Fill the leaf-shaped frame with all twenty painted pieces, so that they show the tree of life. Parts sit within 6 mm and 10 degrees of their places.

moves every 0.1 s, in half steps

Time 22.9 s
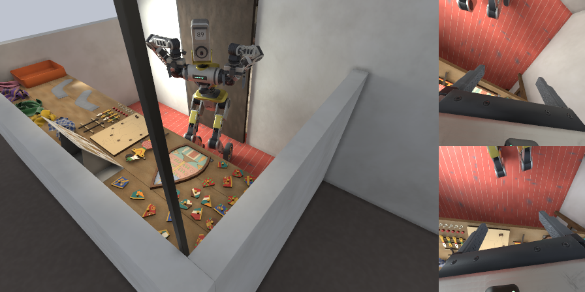C541 R430670618500600500595500469110e384628672 L520665578500600500595500469110e558636634

hold
R500498500 L500498500
R500490500e500490500 L500490500e500490500
R500478500e500478500 L500478500e500478500
R500468500e500466500 L500468500e500468500
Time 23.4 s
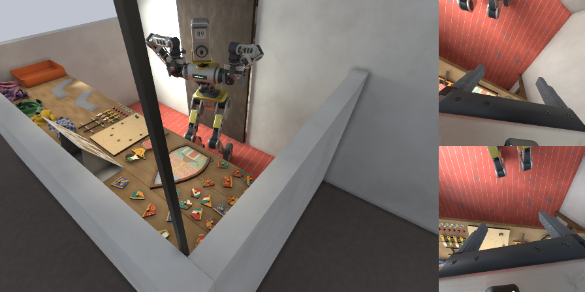C541 R430667618500600500595500469110e384626672 L520663578500600500595500469110e557634634

R500462500e500460500 L500462500e500462500
R500452500e502458500 L500452500e498456500
R500448500e502456500 L500446500e494454500
R500452500e502458500 L500452500e498456500
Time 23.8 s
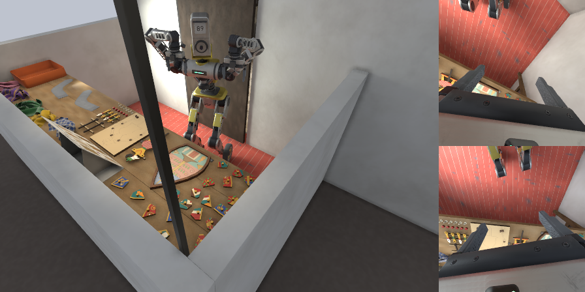C541 R430658618500600500595500469110e384617672 L520653578500600500595500469110e557625634

R500458500e500458500 L500460500e500458500
R500460500e500458500 L500462500e502458500
R500458500e500458500 L500458500e500458500
R500456500e500458500 L500456500e500458500
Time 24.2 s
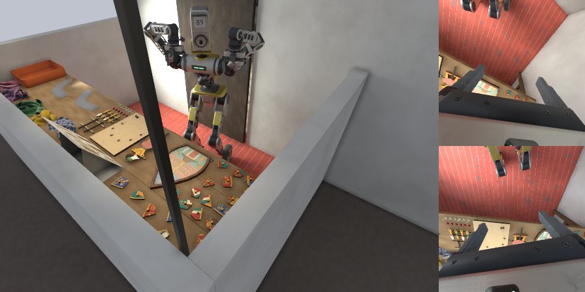C541 R430648618500600500595500469110e384608672 L520644578500600500595500469110e557616634

R500458500e500458500 L500458500e500458500
R500458500e500458500 L500458500e500458500
R500460500e498458500 L500460500e500458500
R500458500e500458500 L500458500e500458500
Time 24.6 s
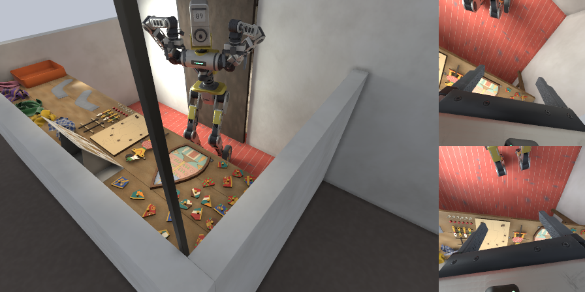C541 R430639618500600500595500469110e384599672 L520634578500600500595500469110e557607634

R500462500e500458500 L500460500e502458500
R500456500e500458500 L500456500e500458500
R500458500e500458500 L500458500e500458500
R500460500e500458500 L500460500e500458500
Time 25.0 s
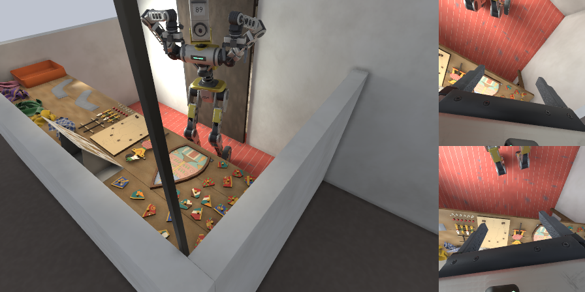C541 R430630618500600500595500469110e384590672 L520625578500600500595500469110e557598634

R500460500e500458500 L500460500e500458500
R500458500e500458500 L500458500e500458500
R500458500e500458500 L500458500e500458500
R500458500e500458500 L500458500e500458500
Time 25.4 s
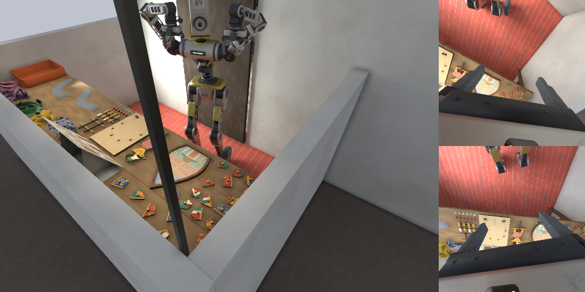C541 R430621618500600500595500469110e384581672 L520617578500600500595500469110e557589634

R500460500e500458500 L500460500e500458500
R500464500e498460500 L500464500e504460500
R500472500e496462500 L500472500e506464500
R500484500e498476500 L500482500e506478500
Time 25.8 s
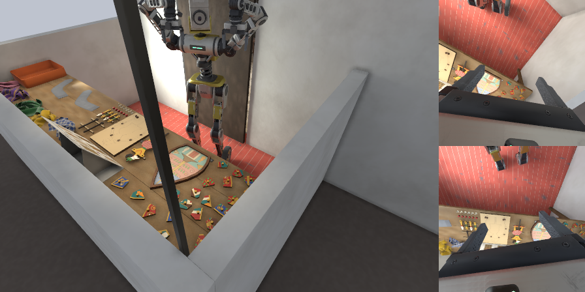C541 R430614618500600500595500469110e384573672 L520609578500600500595500469110e557580634

R500494500 Le502492500
hold
hold
hold
E499503
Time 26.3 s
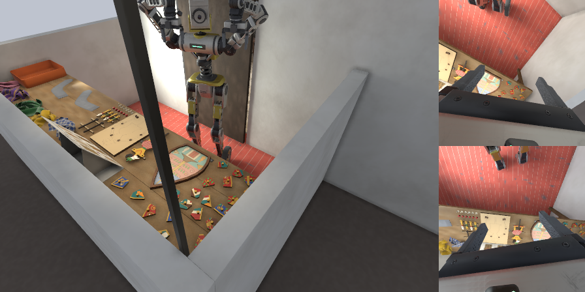C541 R430613618500600500595500469110e384571672 L520608578500600500595500469110e558579634

E492521
E481552
E468586
L500500500 E458611
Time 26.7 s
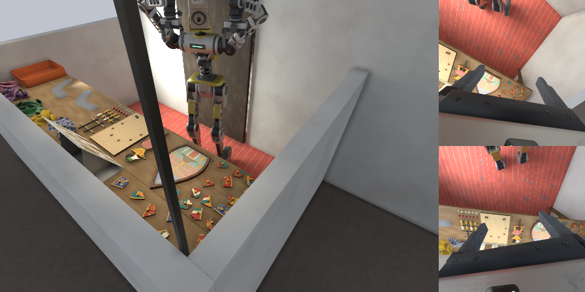C541 R430613618500600500595500469110e384571672 L520608578500600500595500469110e558579634

E455620
E459610
E469582
hold
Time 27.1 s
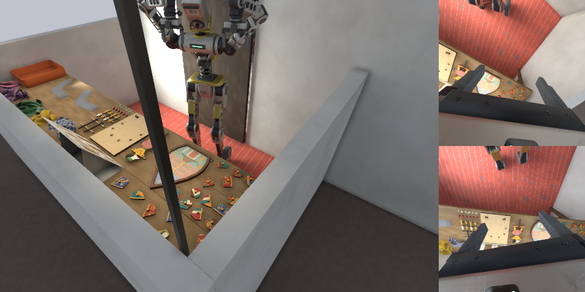C541 R430613618500600500595500469110e384571672 L520608578500600500595500469110e558579634

hold
hold
hold
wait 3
B500500502
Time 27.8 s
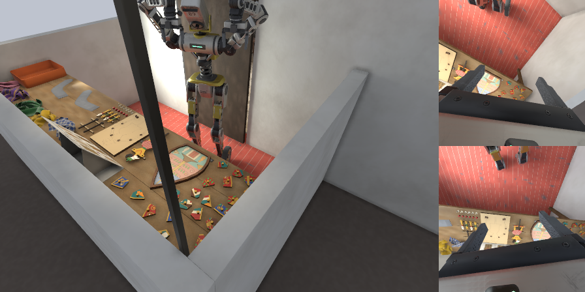C541 R430613618500600500595500469110e384571672 L520608578500600500595500469110e558579634

B501500508
B503500519
B505500530
R502500498 L502500500 B507500540
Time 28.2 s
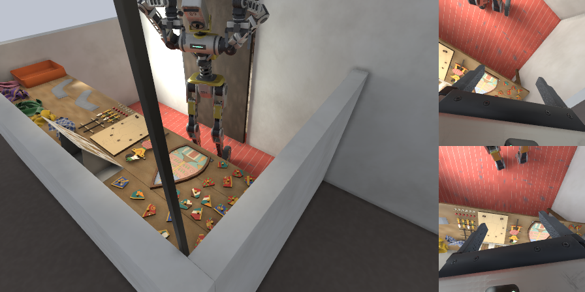C541 R433613615500600500596500473110e385571667 L525608580500600500596500474110e560579637

B508500549
R502500500 L502500500 B509501557
B510501564
L504500500 B511501570
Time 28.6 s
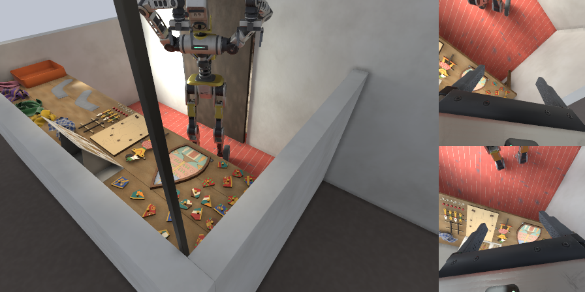C541 R446613607500600500599500489110e389571650 L543608587500600500599500490110e568579649

R502500500 B512501576
L500500502 B513501579
B513501581
B513501581
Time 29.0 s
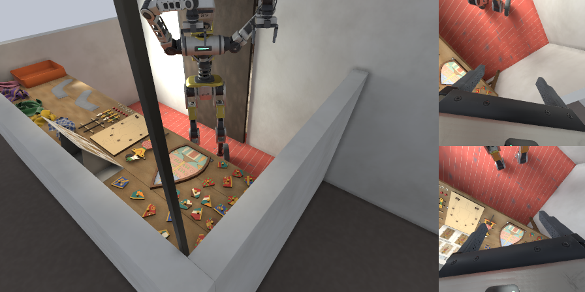C541 R466613598500600500599500513110e401571627 L565608601500600500599500513110e574580668

B513501581
B512501579
B511501575
B511500569
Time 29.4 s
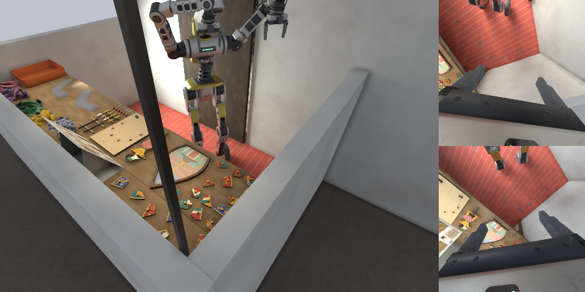C541 R487613595500600500594500535110e417571608 L582608621500600500593500536110e576580688

B510500563
B509500556
B508501547
L500500500 B506500538
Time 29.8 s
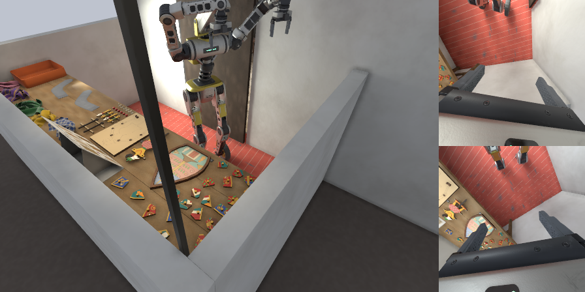C541 R503613596500600500586500551110e432571596 L592608637500600500586500551110e575580702

R498500499 B504500528
B503500518
R496500499 L497498497
B505500501
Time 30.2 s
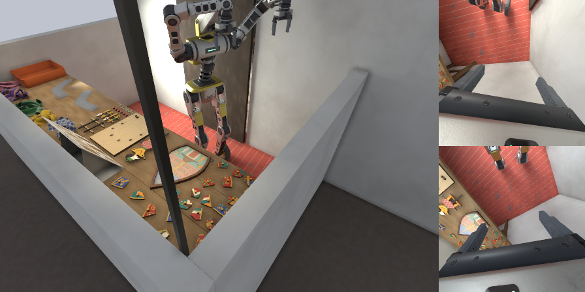C541 R508613596500600500583500556110e437571593 L595608643500600500583500556110e574579707

B512500498
B522500497
B532500496
B540500496
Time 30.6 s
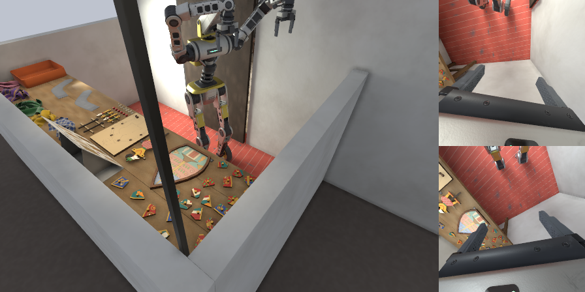C541 R511613590500600500583500555110e441571586 L599608635500600500583500555110e579579699

B548500495
B554500494
B560499494
B564499493
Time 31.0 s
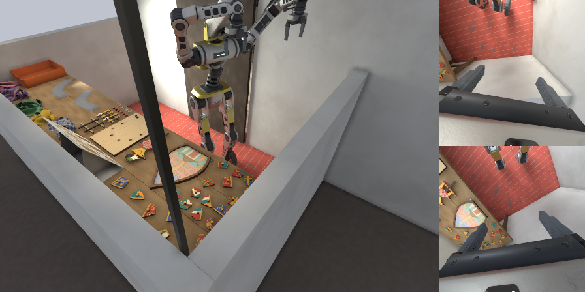C541 R522613570500600500584500554110e451571568 L611608614500600500584500554110e591579679

B568500492
B570500492
B571500493
B570499493
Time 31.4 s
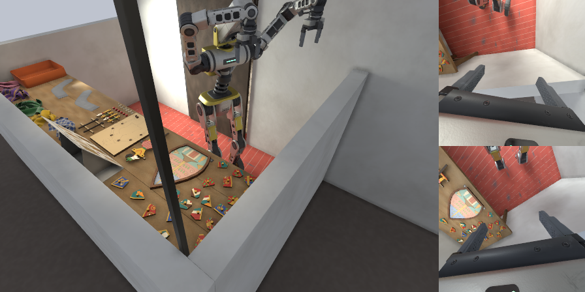C541 R536613544500600500586500552110e465571544 L626608586500600500585500552110e608579651

B569499492
B566499492
L500500500 B562500493
B557500494
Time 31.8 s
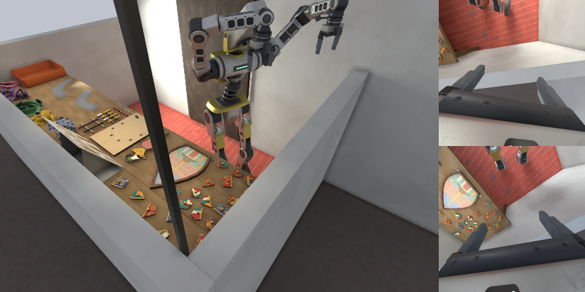C541 R549613518500600500587500550110e478571520 L639608559500600500587500550110e623579624

B552500494
B545500495
B536500496
B527500497
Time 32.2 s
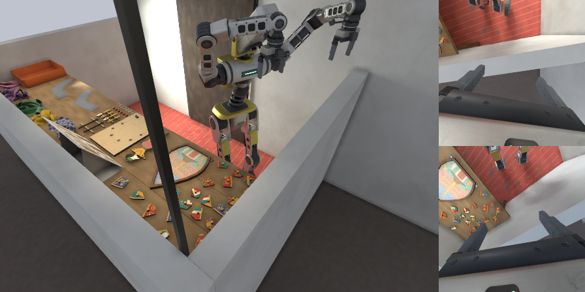C541 R558613501500600500587500549110e487571504 L649608540500600500587500549110e633579606

B519500498
B510500499
hold
hold
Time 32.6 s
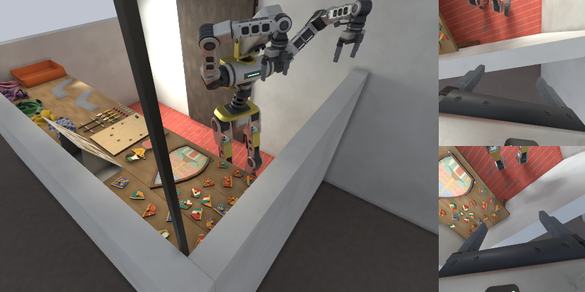C541 R560613496500600500588500548110e489571499 L651608535500600500588500548110e635579600

hold
hold
hold
hold
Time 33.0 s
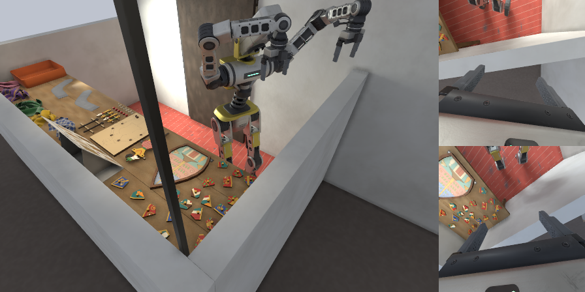C541 R560613497500600500588500548110e489571499 L651608535500600500588500548110e635579601

hold
B500500499
B501500494
B504500486
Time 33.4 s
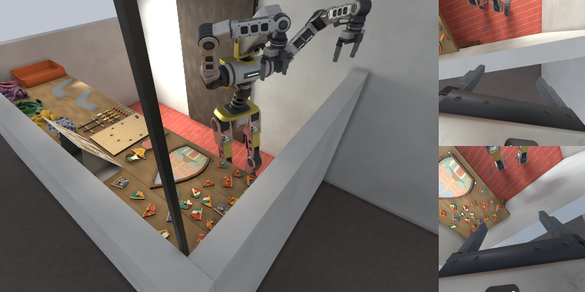C541 R559613496500600500588500547110e488571500 L650608534500600500588500547110e636579600

B507500476
B510500466
L499500497 B512499457
R498500499 L499500497 B515499449
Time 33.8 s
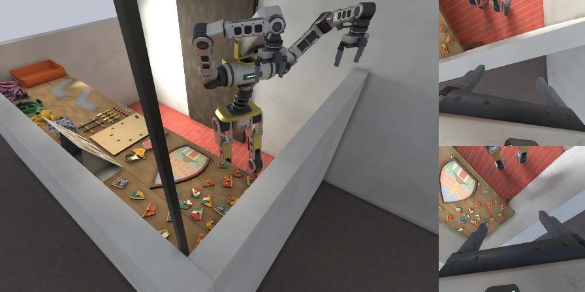C541 R552613490500600500593500537110e483571501 L647608517500600500593500538110e639579587

B517499441
L499500497 B519499434
B520499429
R498500499 L498500499 B521499425
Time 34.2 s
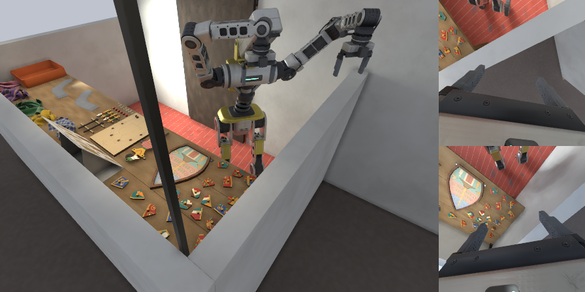C541 R537613480500600500598500518110e472571504 L636608487500600500598500519110e642579558

L498500499 B522498421
B523498418
B523498417
B523498418
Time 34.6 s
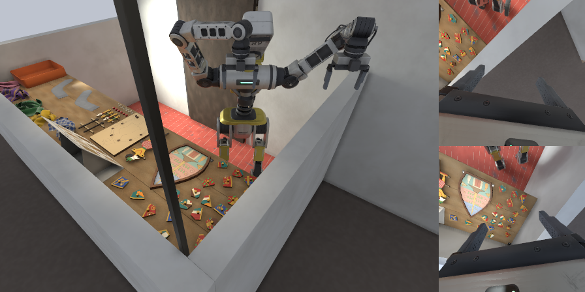C541 R517613472500600500600500494110e460571511 L615608456500600500600500494110e638579524

B523498419
B522499422
B521499426
B519499431
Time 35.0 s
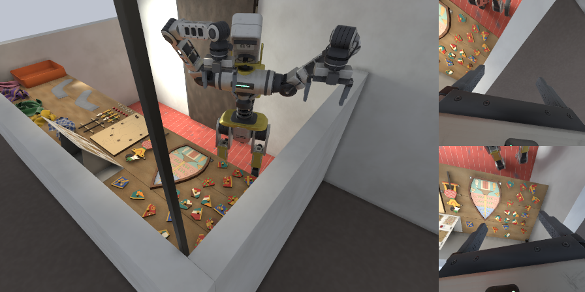C541 R497613469500600500596500472110e450571520 L589608431500600500596500472110e626579492

B518499436
B516499443
B514499451
B511499459
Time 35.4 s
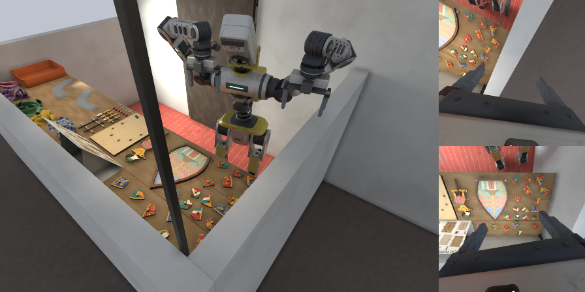C541 R483613470500600500590500456110e445571529 L567608418500600500590500457110e613579470

R503500501 L503500501 B509500468
B506500478
B503500488
L503500501
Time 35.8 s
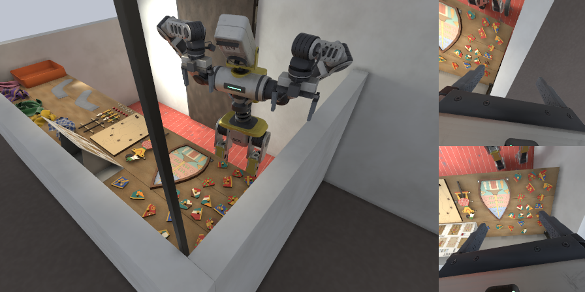C541 R478613471500600500587500451110e443571533 L559608414500600500587500451110e606579462

L503498503
hold
hold
hold
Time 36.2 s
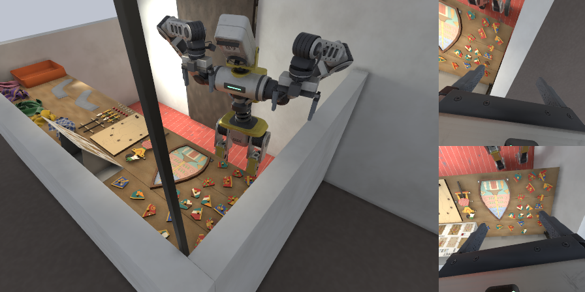C541 R478613471500600500587500451110e443571533 L559608414500600500588500452110e607579462

hold
hold
R486510497498502501460
R469524493498506501460
R441544488496510502460
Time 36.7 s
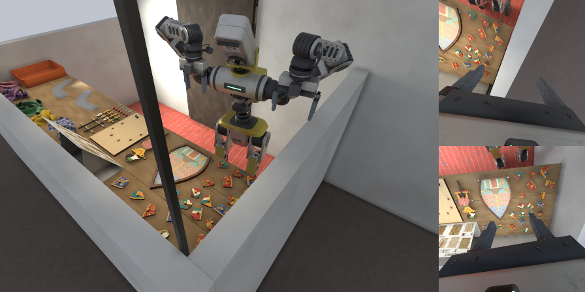C541 R474617470499600499586500449069e441572533 L559608414500600500587500452110e607579462

R417562483493514505476
R403574480493518505500e453526518
R397578478492520506500e457528516
R397580478492518506500e445544508
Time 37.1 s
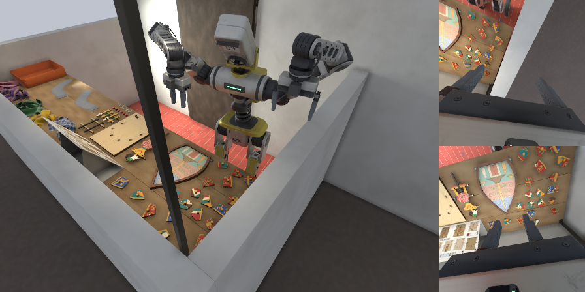C541 R453632466495600494579500438046e431578536 L559608414500600500587500452110e607579462

R396580479492518508500e443552504
R396582479492520508500
R398582480492520508500e452554500
R401580481492520508500e452562499
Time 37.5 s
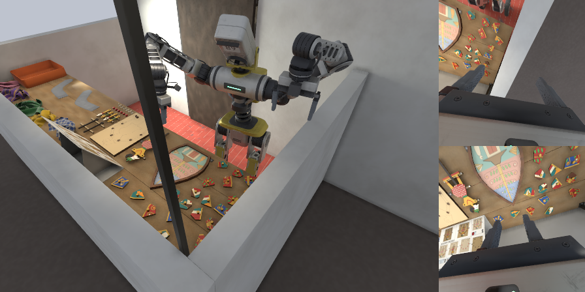C541 R431650461489599490569500428046e420589537 L559608414500600500587500452110e607579462

R398582480492520508500e455564497
R398584480493522509500e463562494
R401586481493522509500e468562492
R403586480493522509500e476556490
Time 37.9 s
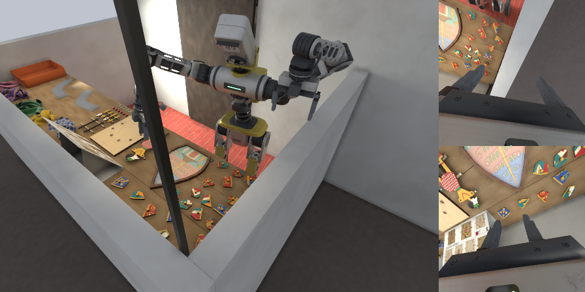C541 R410668457482598487557500418046e411603535 L559608414500600500587500452110e607579462

R403588480493522509500e479560487
R405588481494522511500e484560478
R406592483494522511500e491552473
R410592481494522511500e496554469
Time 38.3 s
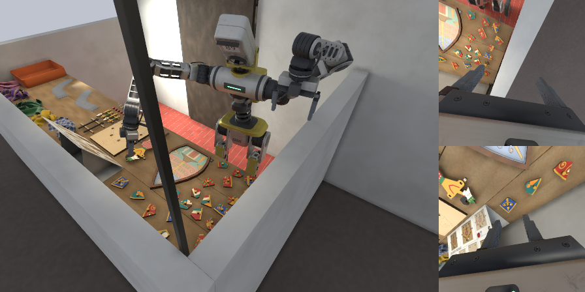C541 R389687454472595487543500410046e408615531 L559608414500600500587500452110e607579462

R412596483494524511500e498566464
R419600484494524511500
R427604485495524513500
R438602487496522512500
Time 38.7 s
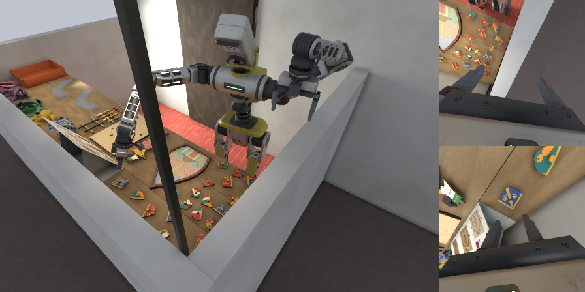C541 R373709451463592490526501403046e409629523 L559608414500600500587500452110e607579462

R454596489498518510500
R475572491496512506500
R491546493497508503500
R498524496
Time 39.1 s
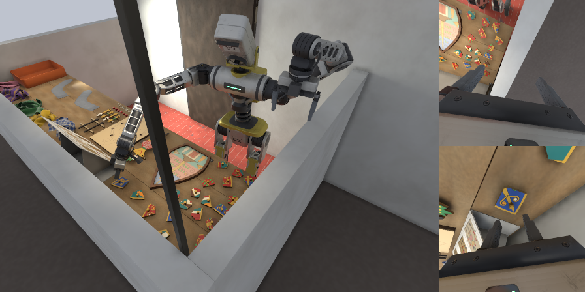C541 R367723450458591493518500402046e413641515 L559608414500600500587500452110e607579462

R501514497
R501508497
hold
hold
hold
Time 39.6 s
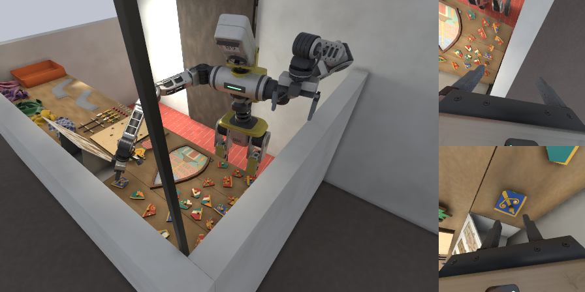C541 R368725450458591492518500402046e414642514 L559608414500600500587500452110e607579462

R497516499
R494534496500500500486
R497544497
R497540497
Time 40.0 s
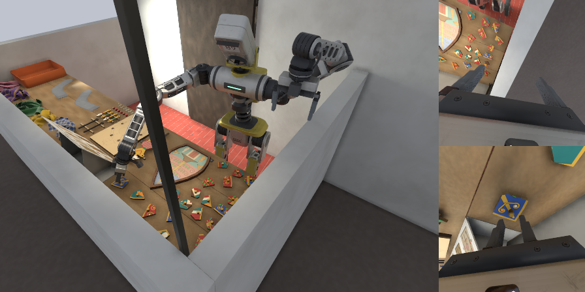C541 R367730449458591493518500402032e416647512 L559608414500600500587500452110e607579462

R497530499
R499520498
hold
hold
